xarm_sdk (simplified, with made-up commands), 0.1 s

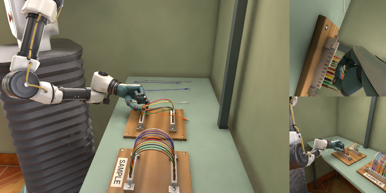R 239 -464 50, -8 -93 -35, 100 -8 1, 0, tips 18 41 106, 19 50 108, 6 45 63, -10 43 56, -22 41 51. Base. Camera -226 -1154 513, 51 74 -44, 82 -57 -1
arm.set_servo_cartesian([239.3, -463.9, 50.5, 178.5, 69.5, 83.7])
arm.set_gripper_position(0)
arm.move_thumb(17.7, 41.2, 105.9)
arm.move_index(19.2, 50.4, 108.0)
arm.move_middle(6.3, 44.6, 62.8)
arm.move_ring(-10.3, 42.7, 55.8)
arm.move_little(-21.9, 41.4, 50.7)
base.move(0.0, 0.0, 0.0)

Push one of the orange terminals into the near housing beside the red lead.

arm.set_servo_cartesian([236.8, -464.8, 38.5, 180.0, 69.0, 84.9])
arm.move_thumb(21.7, 64.0, 87.9)
arm.move_index(25.2, 28.4, 88.1)
arm.move_ring(-10.7, 43.2, 55.6)
arm.move_little(-21.6, 41.9, 51.0)
base.move(0.1, 0.0, 0.0)
